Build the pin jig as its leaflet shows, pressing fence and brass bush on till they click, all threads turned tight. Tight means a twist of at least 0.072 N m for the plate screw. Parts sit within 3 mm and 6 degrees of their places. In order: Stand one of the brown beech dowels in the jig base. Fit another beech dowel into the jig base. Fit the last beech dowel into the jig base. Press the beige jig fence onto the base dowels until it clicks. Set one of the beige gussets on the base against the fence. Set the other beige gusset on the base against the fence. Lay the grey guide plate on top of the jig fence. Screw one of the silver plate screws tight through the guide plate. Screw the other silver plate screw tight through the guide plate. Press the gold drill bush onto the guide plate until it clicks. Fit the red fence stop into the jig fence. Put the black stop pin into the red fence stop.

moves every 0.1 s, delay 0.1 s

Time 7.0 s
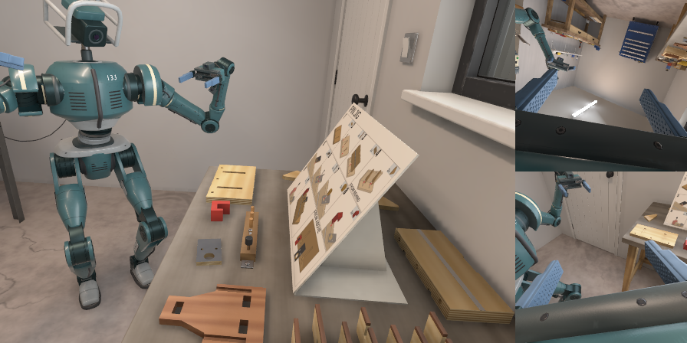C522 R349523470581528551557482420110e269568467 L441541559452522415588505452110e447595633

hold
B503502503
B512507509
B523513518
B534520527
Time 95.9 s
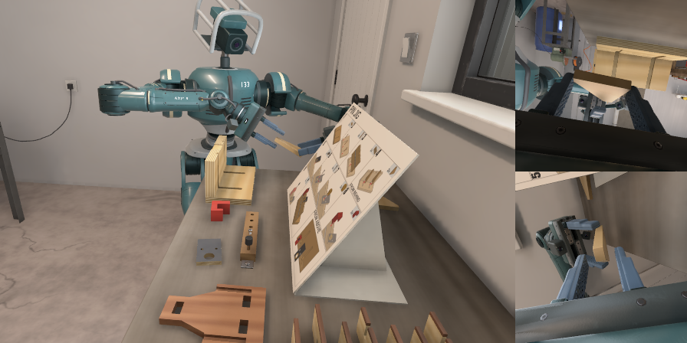C522 R522572490588546487453588497036e399547489 L534578489405532507490490401069e593567561

R513507499
R508505499
hold
hold
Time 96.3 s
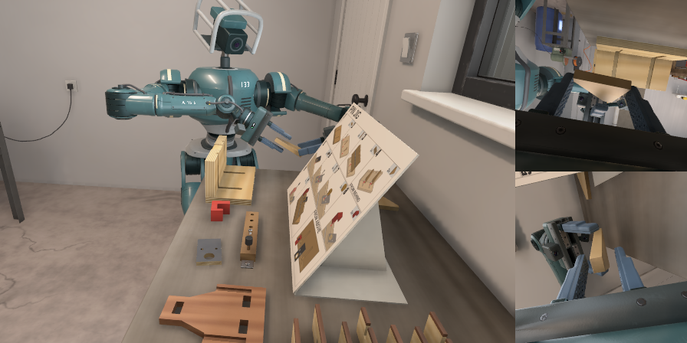C522 R526574490588546487453588497036e403549488 L534578489405532507490490401069e593567561

R499499500500500500464
hold
hold
hold
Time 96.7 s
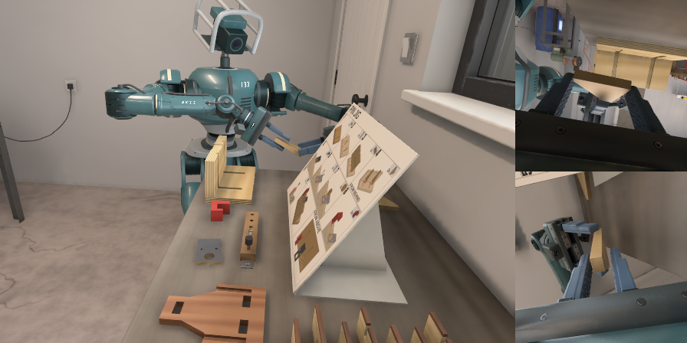C522 R526574490588546487453588497017e403549488 L534578489405532507490490401069e593567561

hold
hold
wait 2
L500500500501500500519
hold
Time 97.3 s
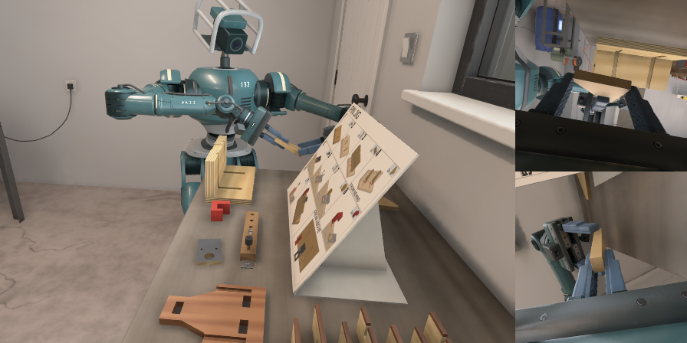C522 R526574490588546487453588498011e403549488 L534578489405532507490490401069e593567561

hold
hold
hold
hold
L506498499
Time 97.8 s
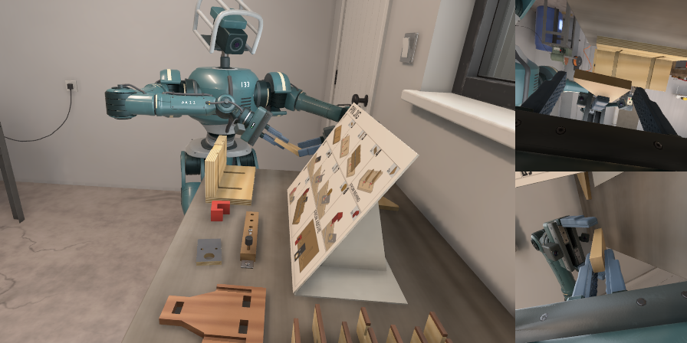C522 R525574490588546487453588497011e403549488 L534578489405532507490491401088e593567561

L517494499
L518491500499500497500
L508492500499498492500
R500500500 L487495500499496485500
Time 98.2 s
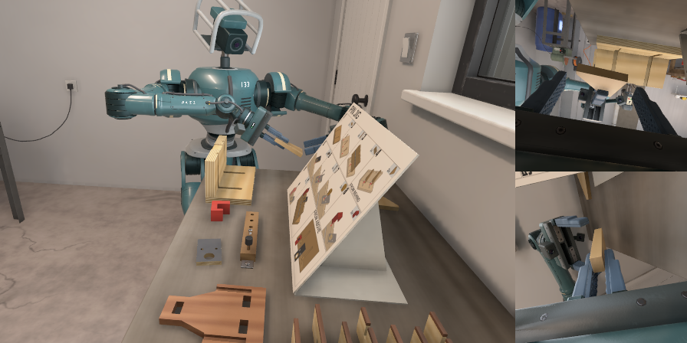C522 R526574490588546487453588497011e403548488 L539576489406533507490490401088e594566561

L464499500498495478500
L450500499495493474500
L447499498492492472500
L453499496491490472500e492471482
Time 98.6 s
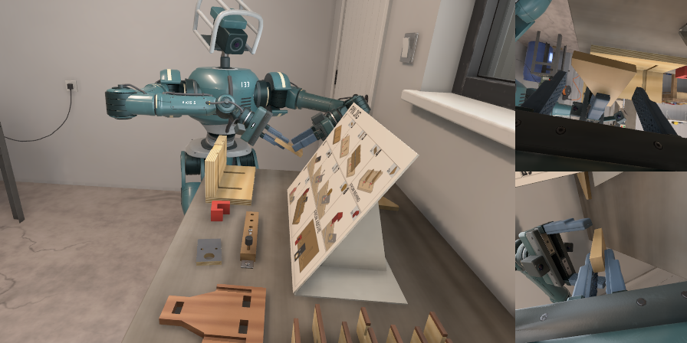C522 R526574490588546487453588497011e403549488 L526575489420560498494488401088e595559561

L463500493491487473500e489468479
L482503492491482478500e492471488
L506508491491476485500
L524508492490472492500
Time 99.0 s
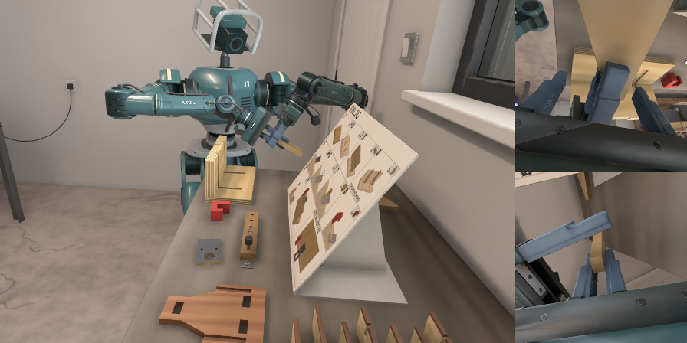C522 R525574490588546487453588498011e403549488 L510575488450583475506474404088e591546553

L531507493488471496500
L527504496490476498500
L518501499494485499500e506507511
L510501500497492499500e503516503
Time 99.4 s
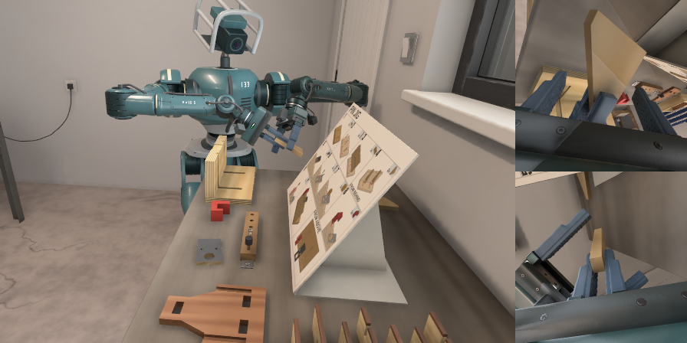C522 R526574490588546487453588497011e403548488 L521578485472580447539459418088e595545561

Re500501500 L504501500497495499500e498536494
L507500500497494499500e494554491
L511500500498493500500e493551494
L511500501498493500500e494536498
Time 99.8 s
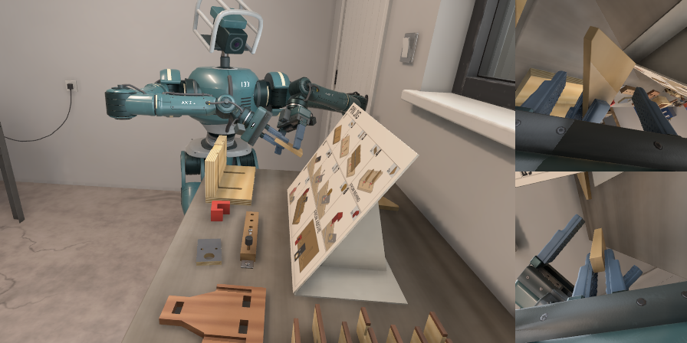C522 R526574490588546487453588497011e403549488 L524578485479577440547455425088e594559560

L509500501497494500500e493528499
L508500500497494500500e492526499
L511500501497492500500e489530498
L524498504493484500500e481546501
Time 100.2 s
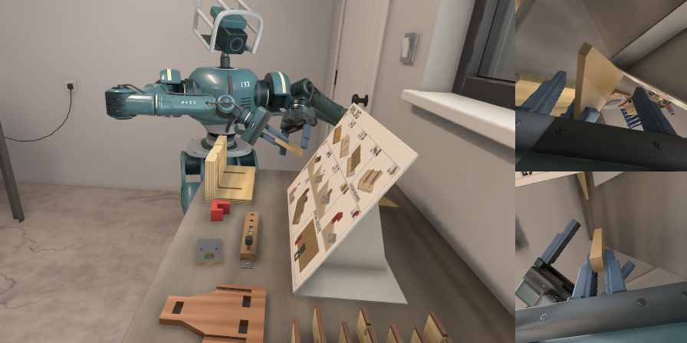C522 R526574490588546487453588497011e403549488 L530578485485575435556452432088e590577559

L539497508490476500500e477555507
L549497513490473501500e481546516
L556496516492475500500e489531522
R496505501501500502500 L559498519498484497500e504512529
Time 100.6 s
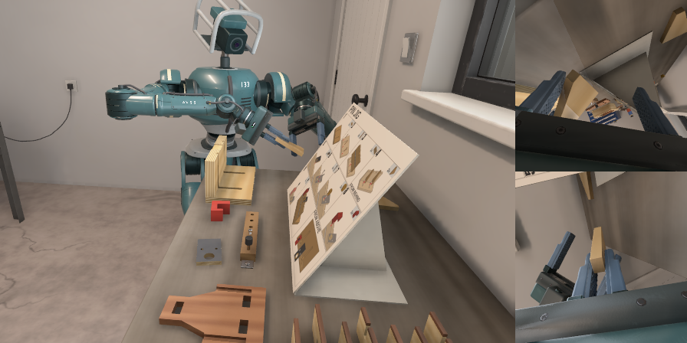C522 R527572489589544486456590498012e403550488 L546578489507566425575448461091e582597566

L556500521505493496500e516496532
L542503519508498496500e515491527
R500498499500501500500 L529503513506499497500e511492520
R499490497501506501500 L515503506
